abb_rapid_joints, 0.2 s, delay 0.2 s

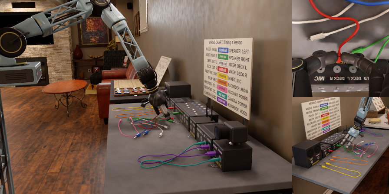R joints -18 63 -27 101 -69 -20 2, 826 -32 42, 42 -2 -91, 15 99 5, 3, tips 0 -17 159, 30 121 161, 0 10 161, -30 127 155. Torso joints 643. Camera 285 -1398 469, 29 94 -20, 95 -30 -3
MoveAbsJ [-18.3,62.6,-27.1,101.2,-69.3,-19.7,1.8], vmax, fine, tool0;
g_MoveTo 3.4;
Set_thumb [0.0,-16.6,159.4];
Set_index [30.3,120.5,160.6];
Set_middle [0.0,10.1,161.4];
Set_ring [-30.3,126.8,155.1];
Set_torso [643.0];

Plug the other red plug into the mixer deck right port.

MoveAbsJ [-15.5,63.4,-24.8,96.1,-77.7,-17.1,10.3], vmax, fine, tool0;
g_MoveTo 0.3;
Set_thumb [0.0,-5.5,152.9];
Set_index [30.3,126.1,155.2];
Set_middle [0.0,-6.2,151.5];
Set_ring [-30.3,126.8,155.3];
